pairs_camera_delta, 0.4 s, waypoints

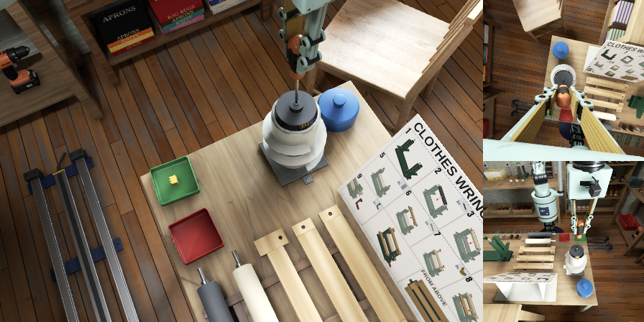R 102 -191 740, 8 41 91, 48 78 -40, 31. Camera 1034, -8 -41 -91

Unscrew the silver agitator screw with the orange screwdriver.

position x=+0 y=+0 z=+0 rotation rx=-0.4 ry=-2.1 rz=-4.8 grip=-31
